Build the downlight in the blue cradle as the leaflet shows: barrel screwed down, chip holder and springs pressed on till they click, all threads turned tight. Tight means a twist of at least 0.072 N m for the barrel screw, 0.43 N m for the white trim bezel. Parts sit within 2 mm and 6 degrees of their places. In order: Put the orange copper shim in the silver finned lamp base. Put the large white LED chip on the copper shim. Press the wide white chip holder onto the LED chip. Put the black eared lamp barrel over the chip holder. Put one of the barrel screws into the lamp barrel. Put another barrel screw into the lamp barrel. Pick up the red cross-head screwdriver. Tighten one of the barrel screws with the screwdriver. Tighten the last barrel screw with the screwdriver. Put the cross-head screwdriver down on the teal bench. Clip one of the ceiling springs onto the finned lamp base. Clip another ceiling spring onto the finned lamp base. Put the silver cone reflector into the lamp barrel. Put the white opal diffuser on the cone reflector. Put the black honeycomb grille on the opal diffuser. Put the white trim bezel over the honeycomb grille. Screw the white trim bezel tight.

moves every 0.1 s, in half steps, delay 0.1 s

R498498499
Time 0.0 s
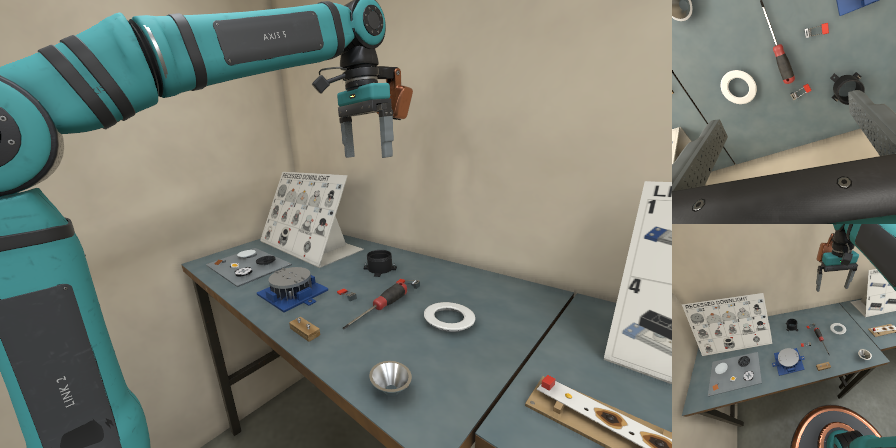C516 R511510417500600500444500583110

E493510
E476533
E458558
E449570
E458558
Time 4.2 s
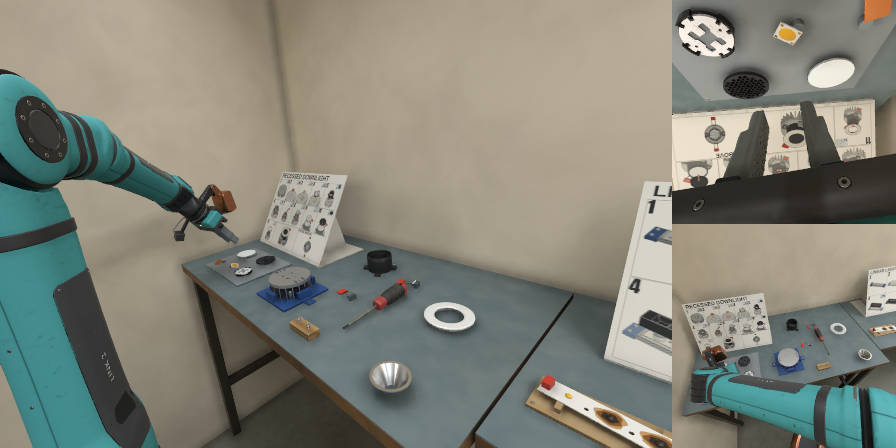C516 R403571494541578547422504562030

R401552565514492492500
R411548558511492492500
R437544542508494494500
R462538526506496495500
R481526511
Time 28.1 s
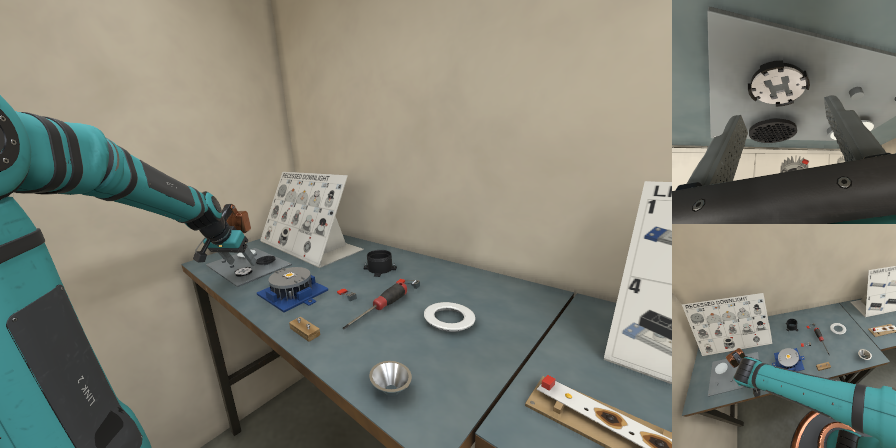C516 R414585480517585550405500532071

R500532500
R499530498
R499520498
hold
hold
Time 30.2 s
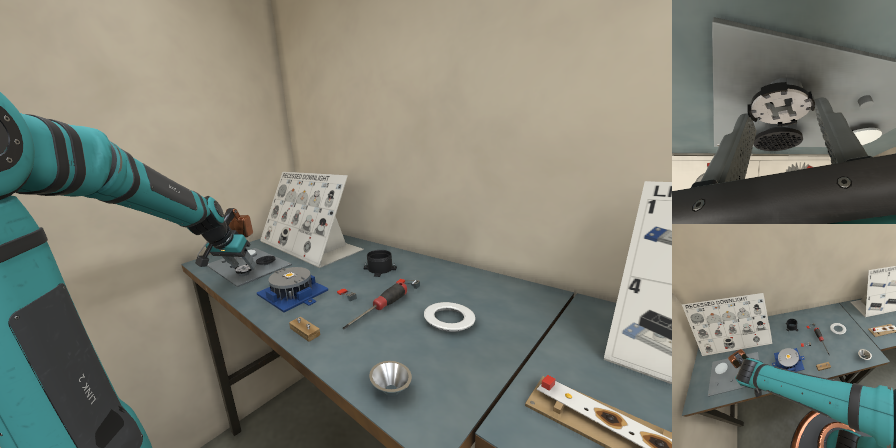C516 R416586478518585549406500535054

R584436429500530500500
R593438421499532498500
R598446416499534498500
R602460414499536498500
R605478410499538498500
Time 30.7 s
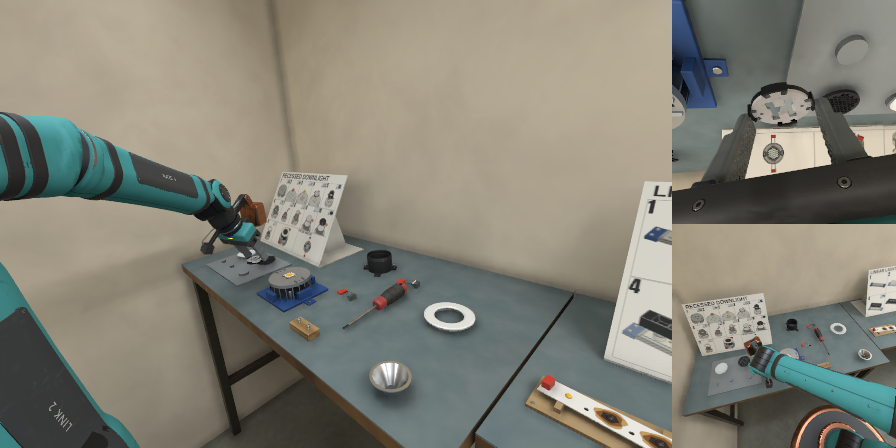C516 R431576466526586545414500551054

R605492409499538498500
R600504414499536498500
R590510421500532497500
R567518442500524497500
R544524462500516497500
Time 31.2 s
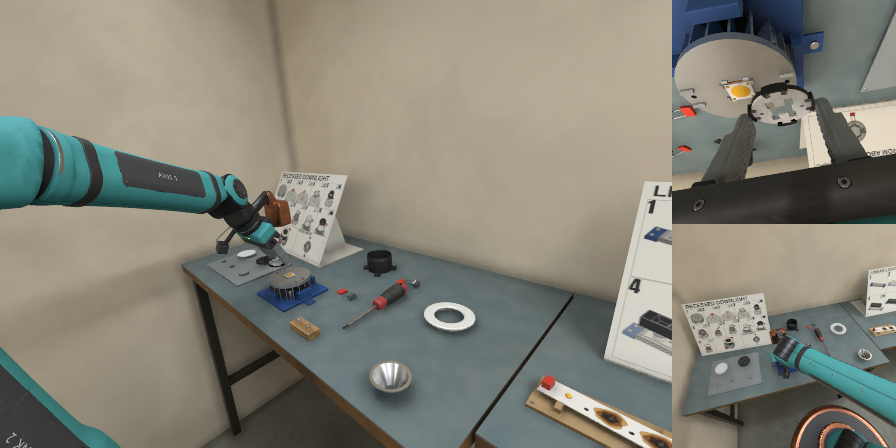C516 R452574449536586537429499570054

R521520481
R508510491499504499500
R501502496
hold
hold
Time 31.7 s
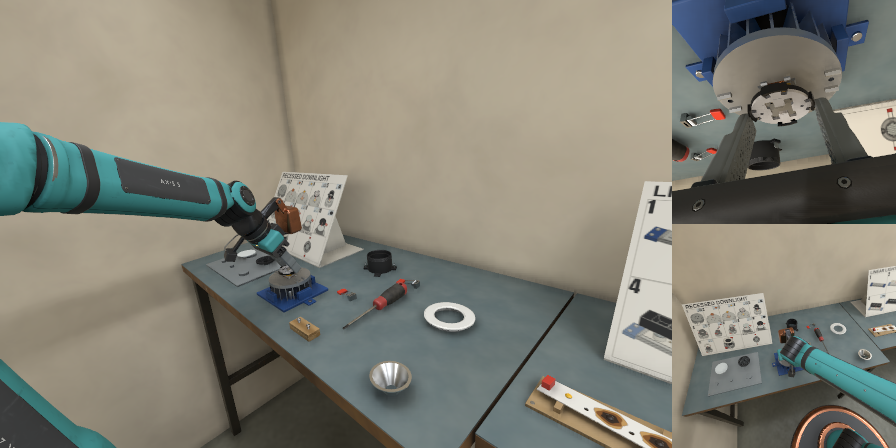C516 R458578444540585534434500575054

R498506499
R498514499
R498518499
R498516499
R498510499
hold
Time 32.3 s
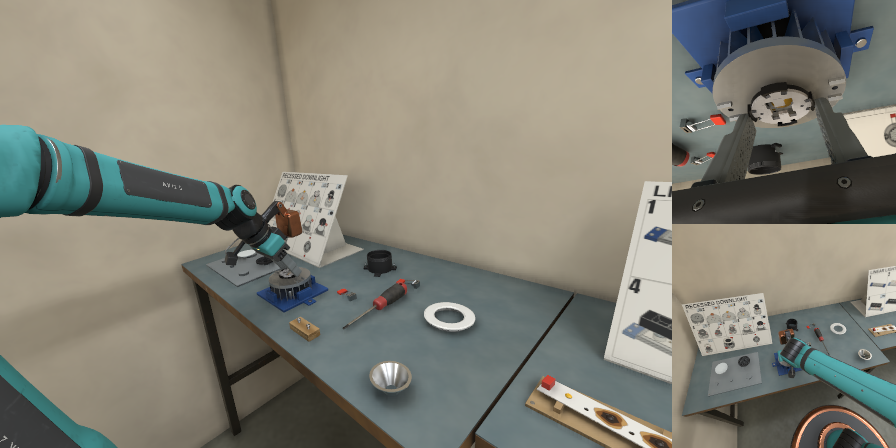C516 R458580444540585534434501575054

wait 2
R498504499
R498508499
R498512499
R498516499
R498518499
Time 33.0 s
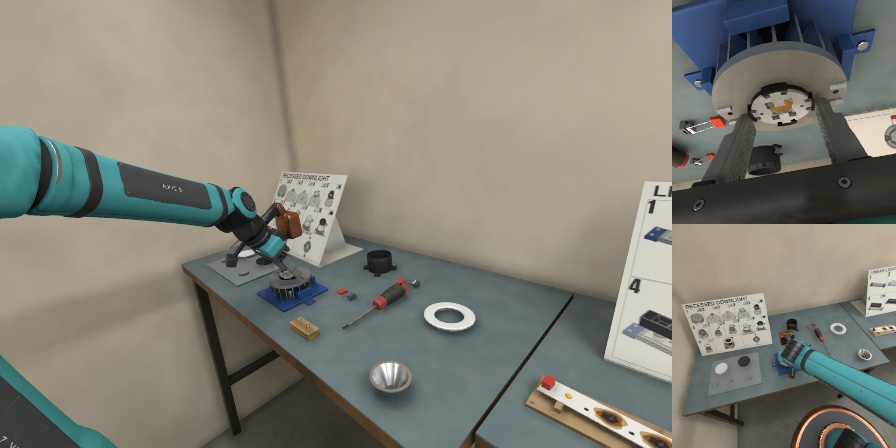C516 R458581444540585534434501575054

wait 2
R498510499
R498506499
R498502499
R498498499
R498496499
hold
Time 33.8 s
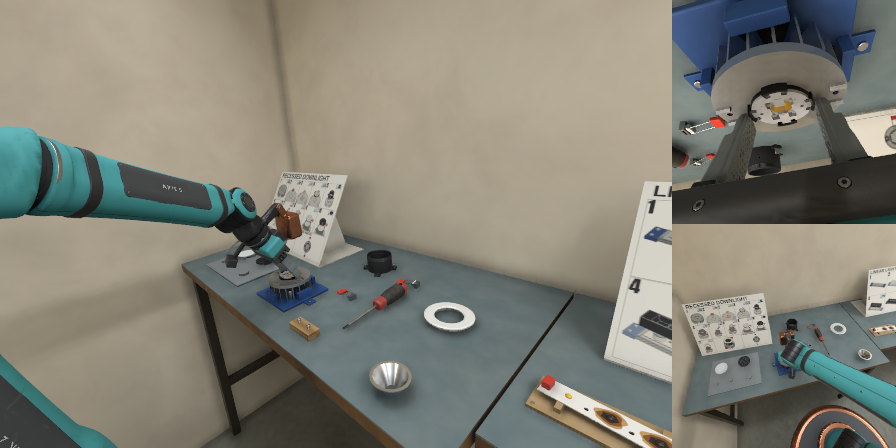C516 R458581444540585534434501575054

hold
hold
hold
R498496499500500500514
hold
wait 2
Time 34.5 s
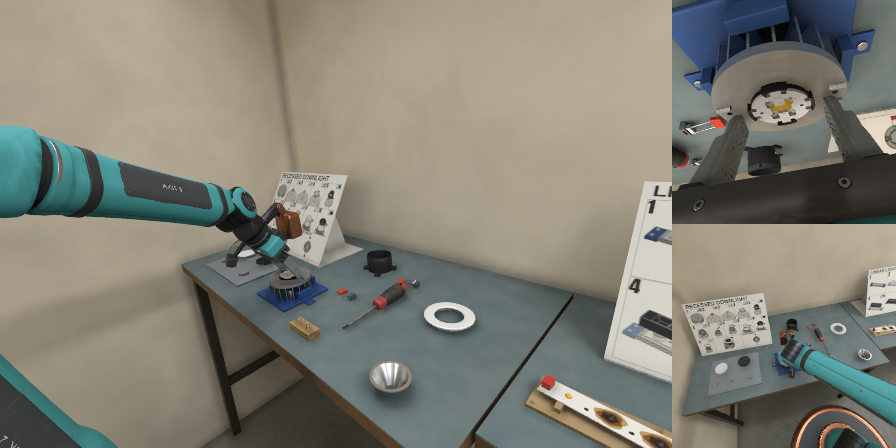C516 R457581444540585534434501575068

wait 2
R498490499
R503482500
R516476506
R536478513500498500524
R564484524501498498500
R589490535
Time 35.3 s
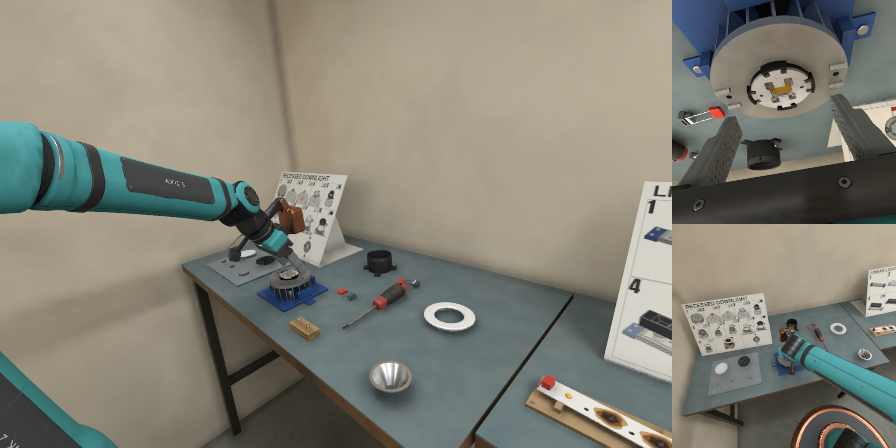C516 R461578445539585534434501575091

R607492542
R616494544503498497500
R620492546
R622494547
R623494546503498497500
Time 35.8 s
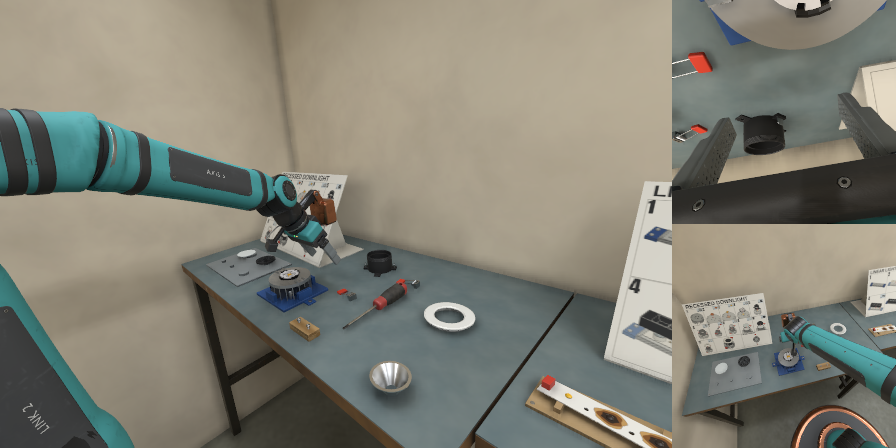C516 R482577454539585536433500574092

R623494547
R622492547504498496500
R621492546
R613494542
R599498535
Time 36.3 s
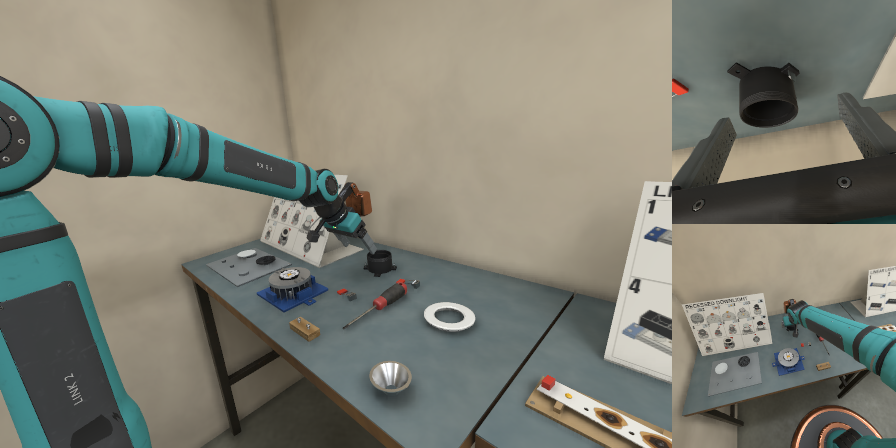C516 R507576464540584537432500573092

R570508524503498497500
R543516515
R519514506
R507508501
hold
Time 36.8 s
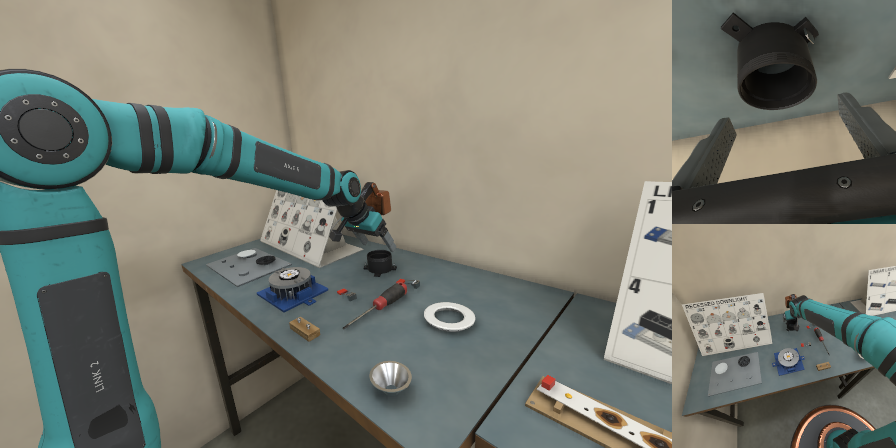C516 R519578468541583539431500572092

hold
hold
R500508500
R501520499
R501528499
R500532497500502500500
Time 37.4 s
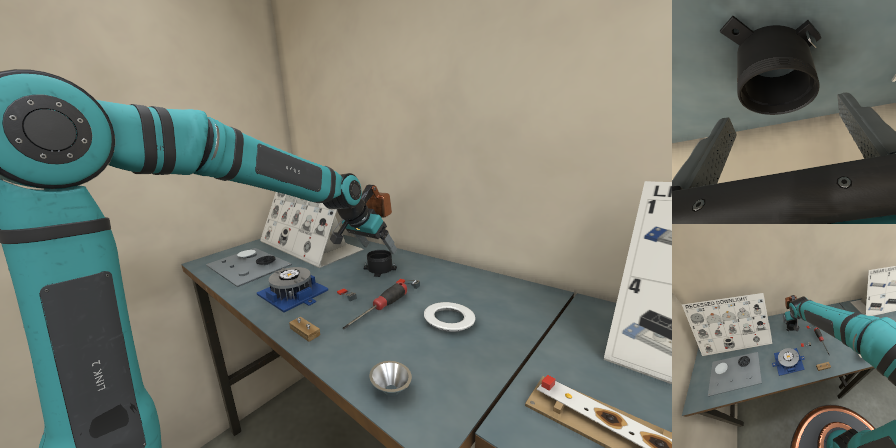C516 R519580468541583539431500573092

R499530499
R499530499
R499528499
R500526497
R500518497
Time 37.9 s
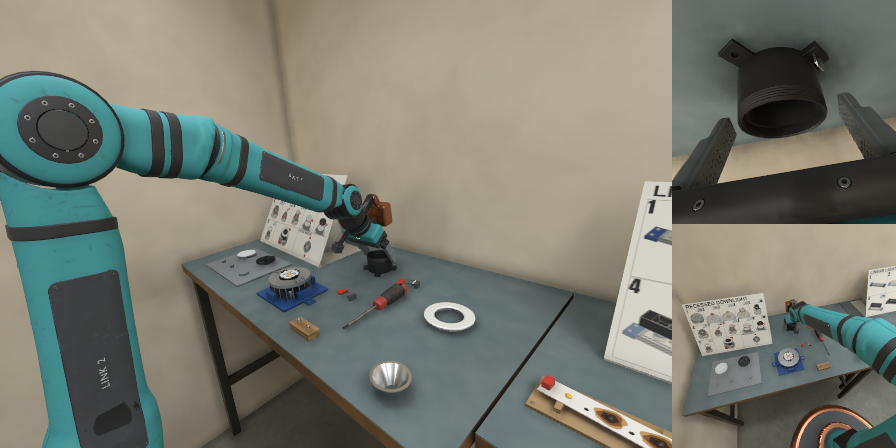C516 R519587468541583538432500573092

hold
hold
R499498499500500500494
hold
R499498499500500500494
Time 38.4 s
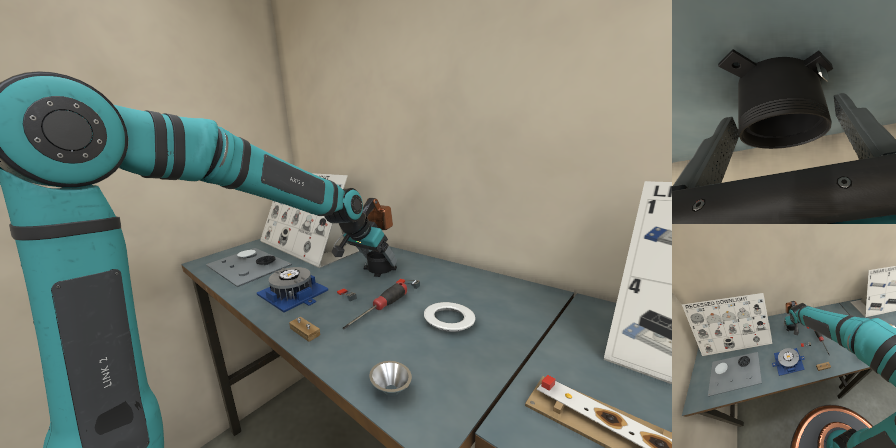C516 R519589468541583538432500573086

hold
R499496499500500500494
hold
R499496499500500500494
hold
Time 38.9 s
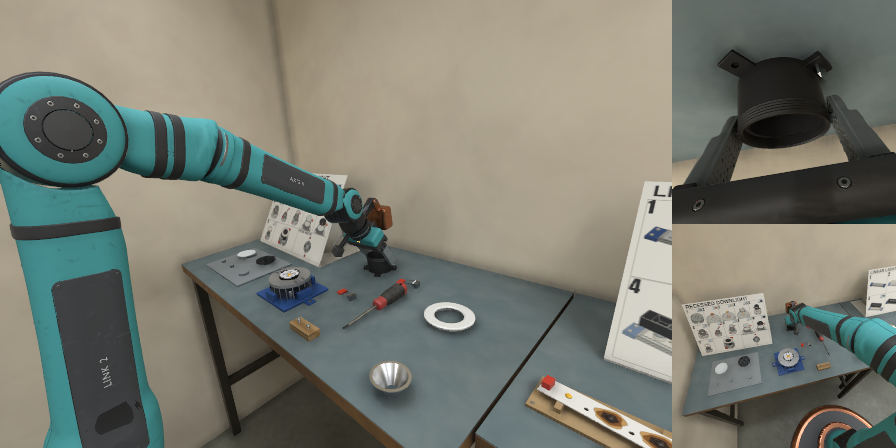C516 R519589468541583538432500573071

R500498497500500500494
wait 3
R499492499
R497484497500498500500
R483472492500492500500
R464460486500484500500
R439452477500472500500
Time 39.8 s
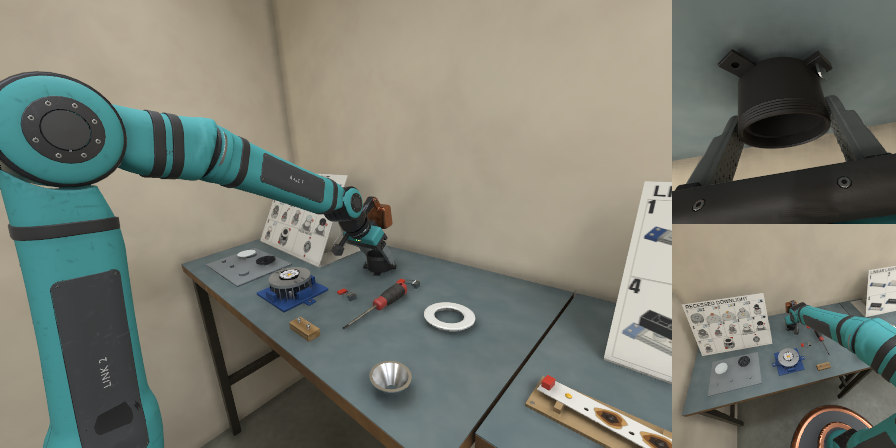C516 R519587468540583539431500572071

R417444470500462500500
R404440464500456500500
R398438462500454500500
R397444461500454500500
R395448462501454502500
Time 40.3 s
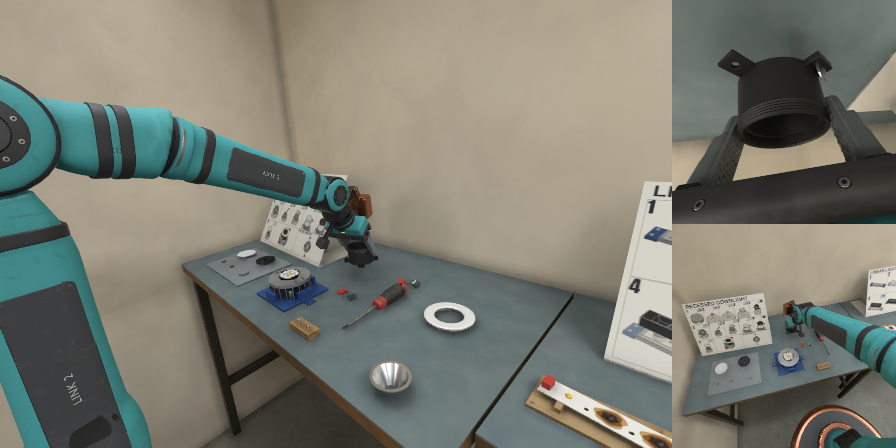C516 R503577463530583547416501554071

R394458460501452502500
R394466459501452502500
R394476460501452502500
R395486460501452502500
R393494458500452502500
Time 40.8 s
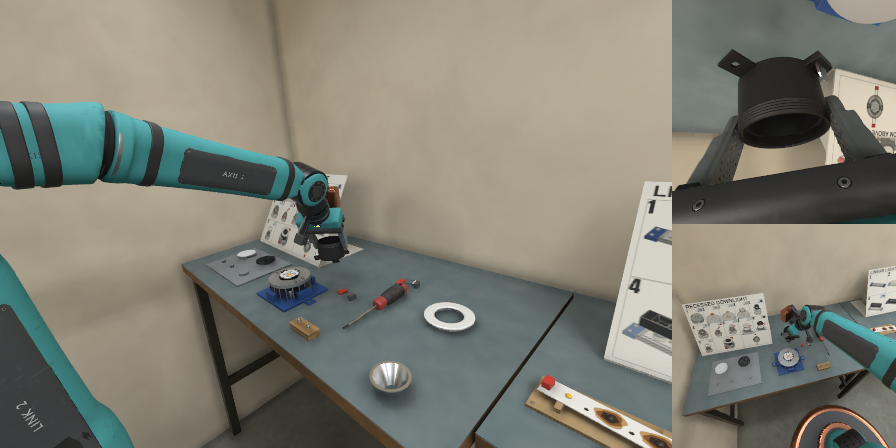C516 R483569455514583554403501524071

R395498458500452500500
R395500457500454500500
R402502460500456500500
R423512469500466502500
R448518478500476502500
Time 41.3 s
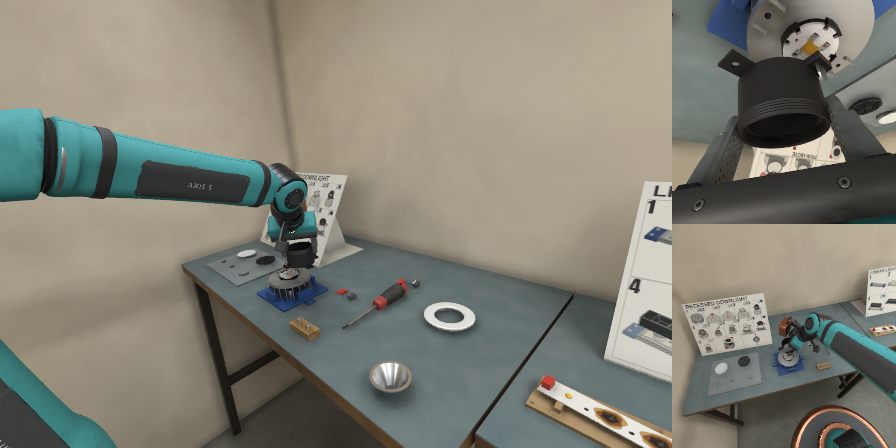C516 R460569446495583556401501489071

R471518488
hold
hold
hold
hold
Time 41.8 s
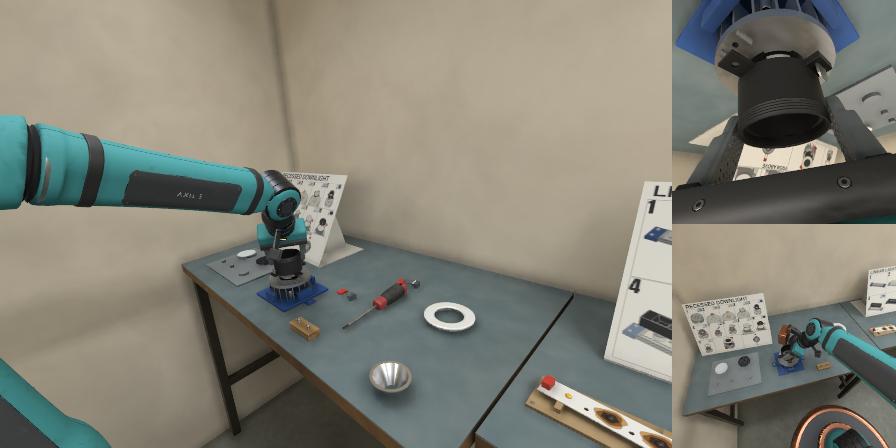C516 R455572445490583555402500482071

R498506498
R499512496500498500500
R499516496
R498516498
R498514498
R500512500
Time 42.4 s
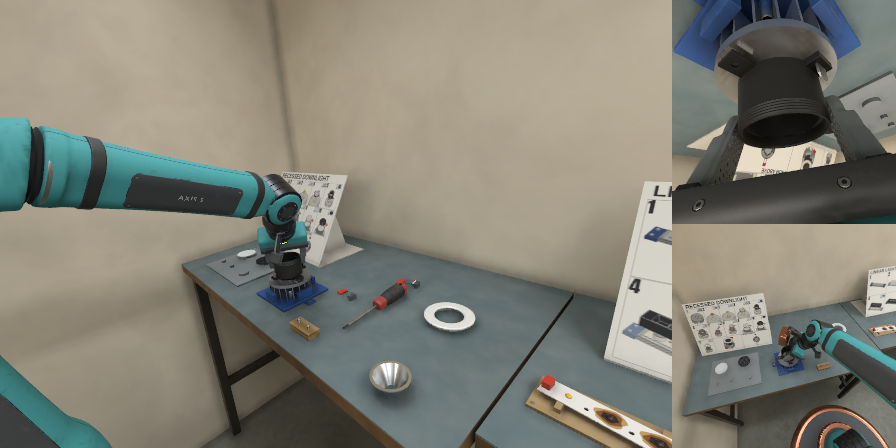C516 R455575444489583555402500481071

hold
hold
R498500498
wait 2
R498500498500500500515
hold
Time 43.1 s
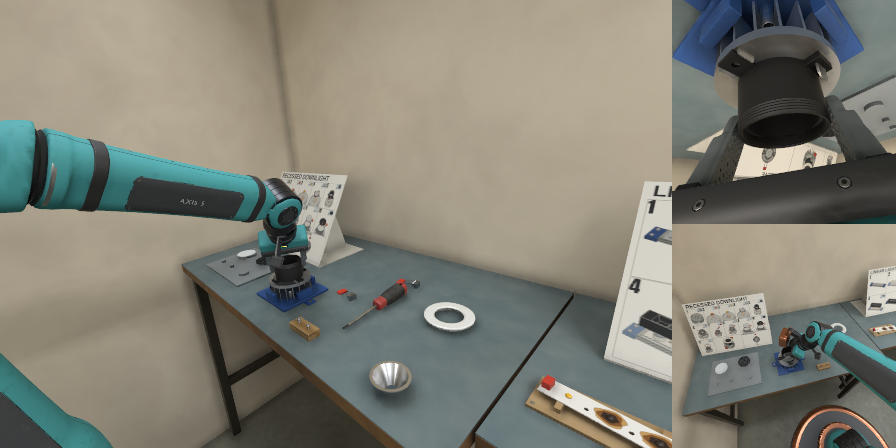C516 R455576444489583555402500481071

hold
hold
R498498500
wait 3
R498482498
R498466498
R501448494498504500500
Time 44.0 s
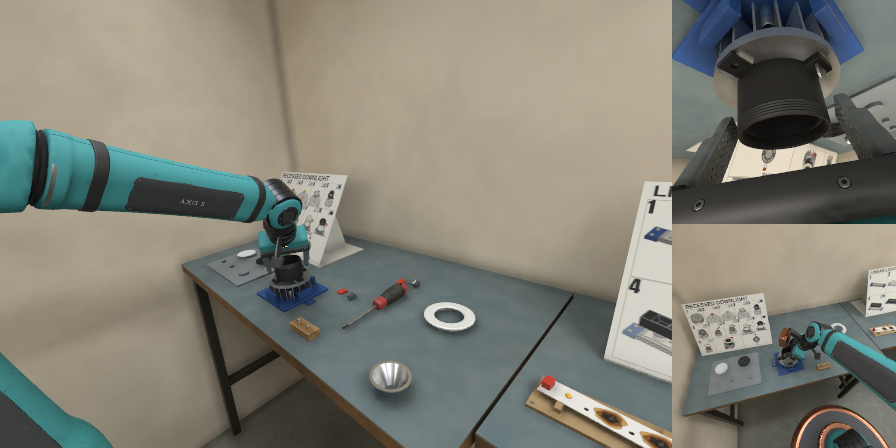C516 R455576444489583555402500481086

R504438489496508499500
R510444471488520498500
R515452452482534497494
R518470436476544498500
R522482428472550499494
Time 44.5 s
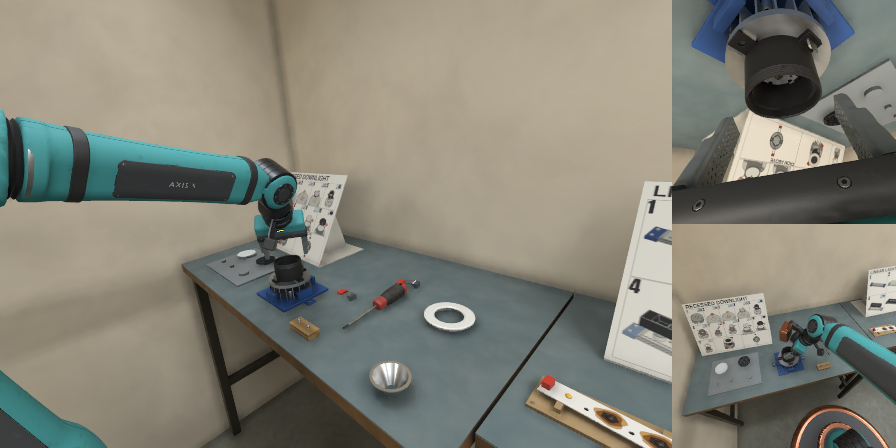C516 R457566439496586550400500493080

R523494425470550501500
R524504425470552503494
R520512424470552505500
R519520424471552507494
R518532423471552509500
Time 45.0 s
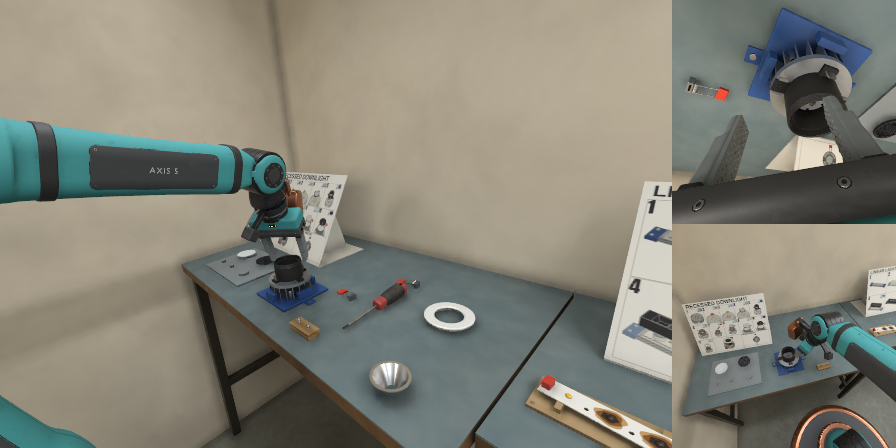C516 R462565425509595531404499528062

R517542423472552511494
R516552422473552513500
R515558423474552515494
R512562426475550517500
R511562432477548519494
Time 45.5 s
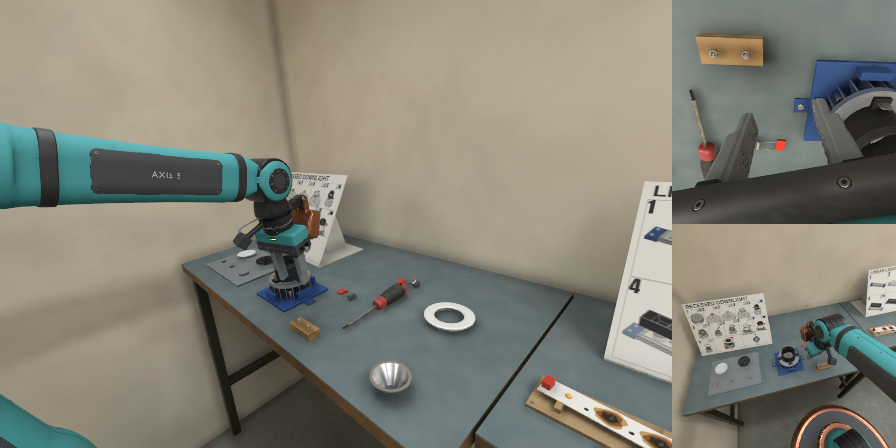C516 R465575410507599510420499560051

R508556447483536514500
R506548465488524511494
R501532482
R500516492497504503494
hold
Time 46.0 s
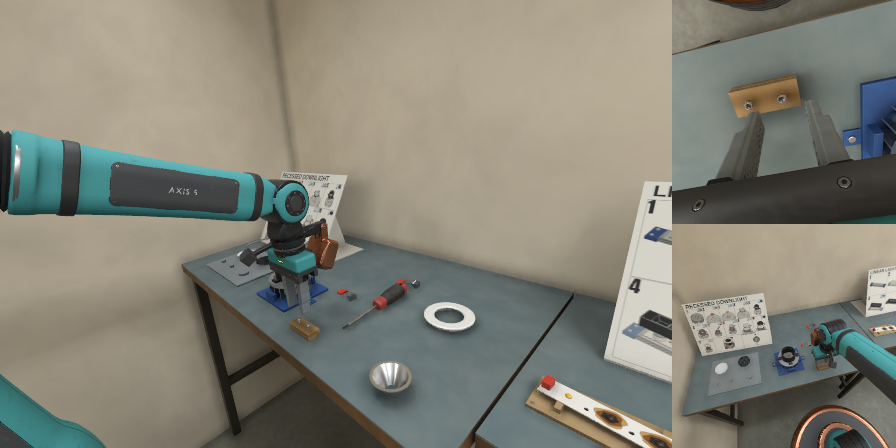C516 R467585401500600500434500575032

R498500499498500499494
hold
hold
hold
R497510500
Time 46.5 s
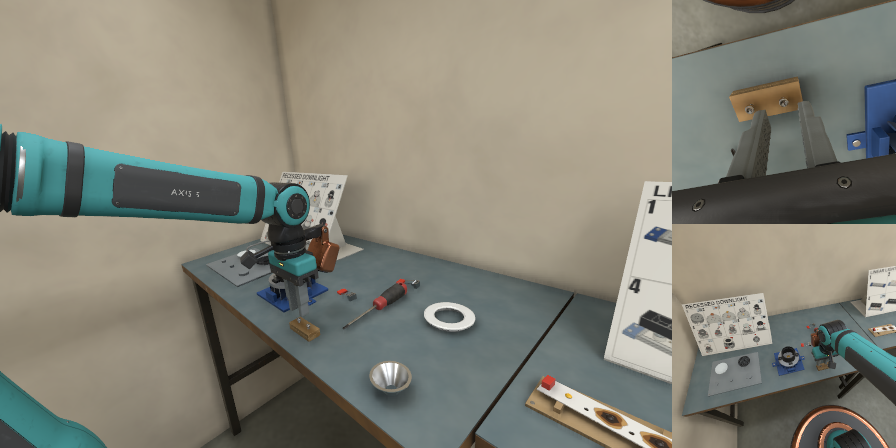C516 R467585401500600499434501575027

R497520500
R497528500503500500497
R498526499
R498518499
R498510499500500500500
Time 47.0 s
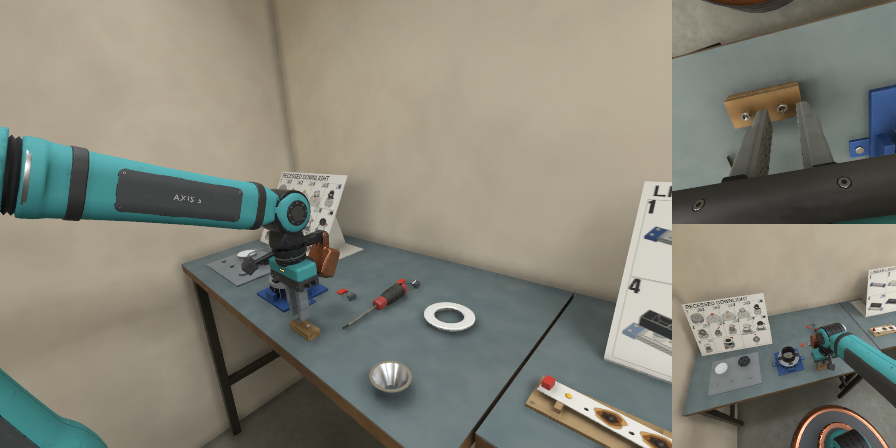C516 R467589401500600500434500575024

R498502499
R498498499500500500477
hold
R498498499
hold
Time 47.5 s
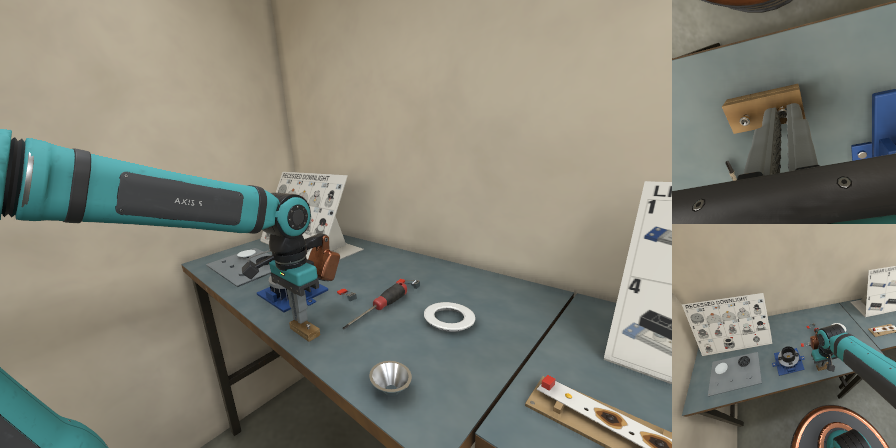C516 R467590401500600500434500575008

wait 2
R498490499
R499480502500502500500
R497470513500520500500
R496466529500542500500
R494468545500564500500
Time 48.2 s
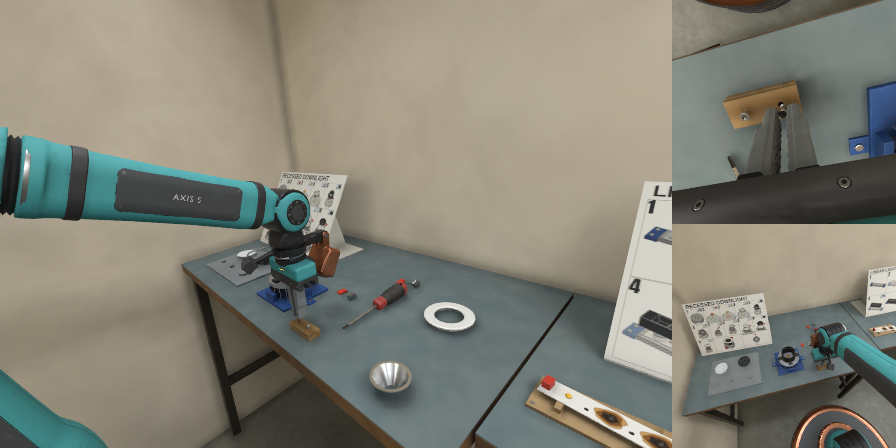C516 R467587402500600500438500579008

R494472555500578500500
R494474561500586500500
R493474563500590500500
R492476565502592501500
R493476564502592500500
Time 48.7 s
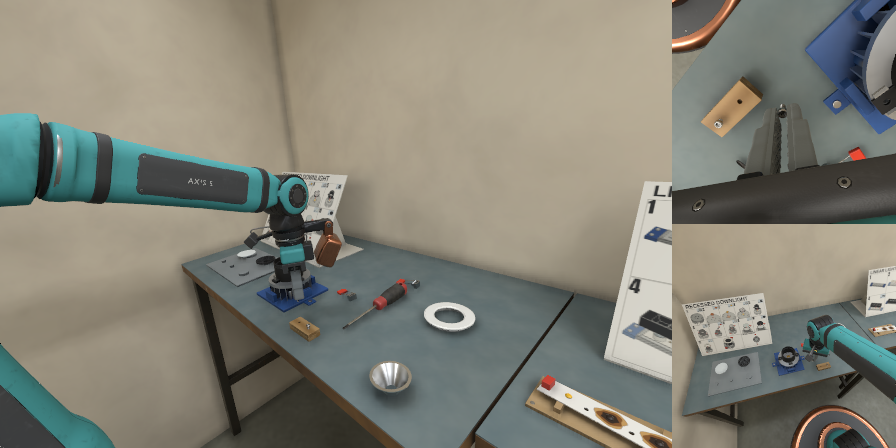C516 R466581415500600500495500600008

R493476564502592500500
R493474563500592500500
R493476563500592500500
R492478562500590500500
R495490552500574500500
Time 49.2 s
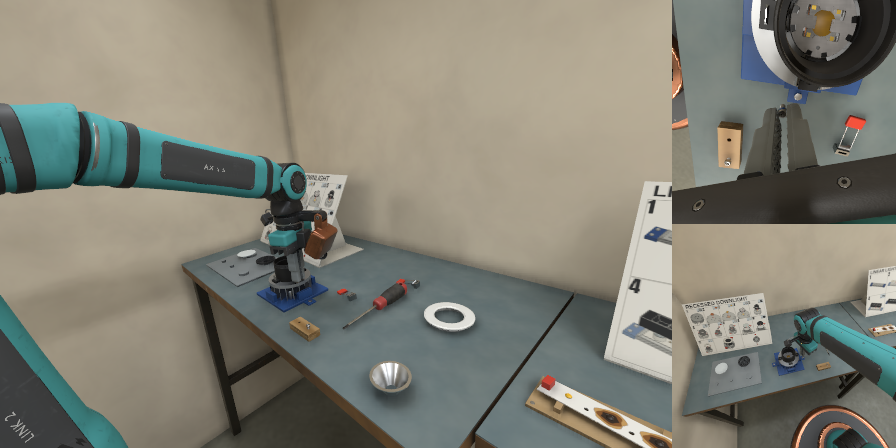C516 R464577427501600500551500586008

R495502539500556500500
R497508521501532502500
hold
hold
R499498499501502499500
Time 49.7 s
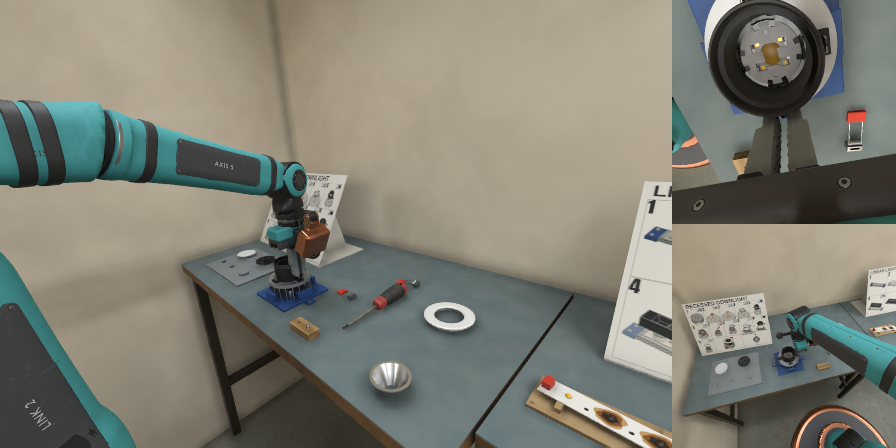C516 R464578433500600500575500566008

hold
hold
R498498499500500500500
R500500497
R500506497
R500510497
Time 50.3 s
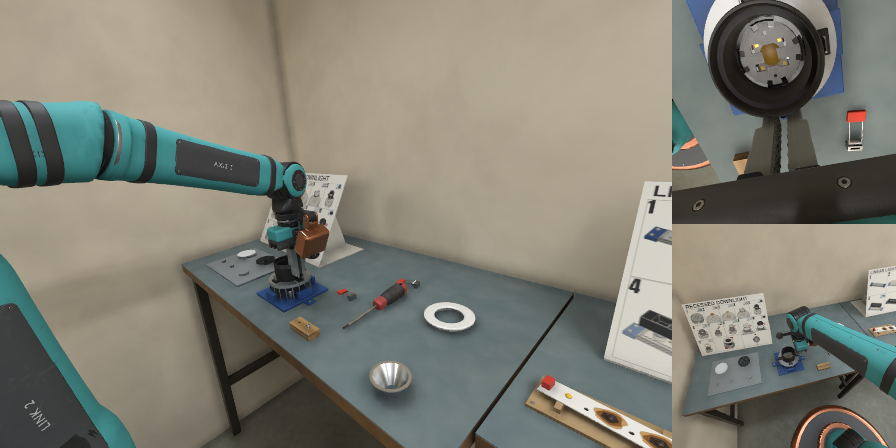C516 R464578433501600500575499566008

R500514497
R500510497
R500506497
hold
hold
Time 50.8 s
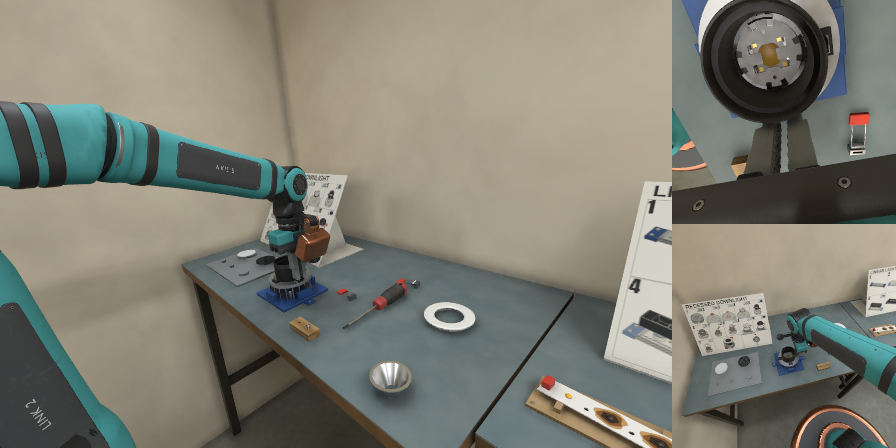C516 R464580433500600500575500566008

hold
R500502500
R500504500
R498506499
R498506499500500500510
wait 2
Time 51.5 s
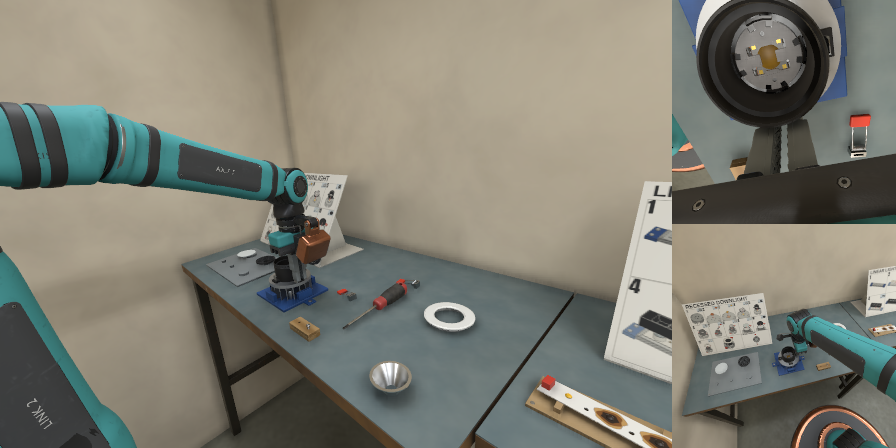C516 R464581433501600500575500566009

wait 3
R498484499
R500468497
R500448494500496500500
R501442487500488500506
R505456467500464500500
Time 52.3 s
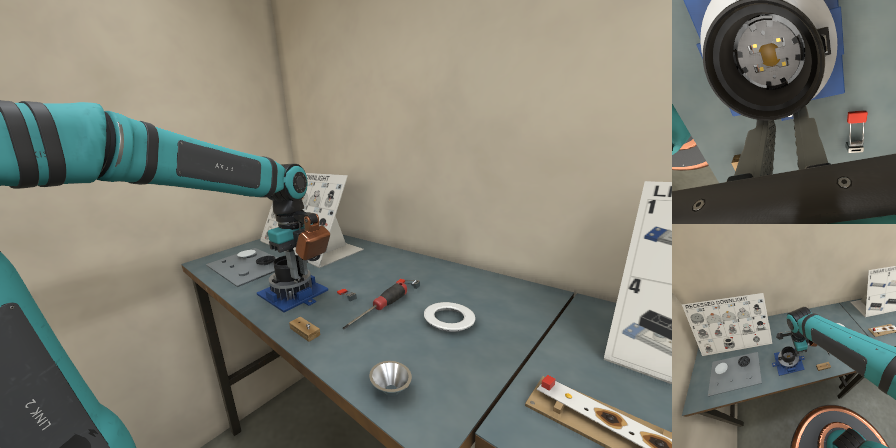C516 R464578433500600500575500566018

R510480447500440500500
R514504432500422500500
R515514428500416500500
R514518426500414500500
R514520424500412500500
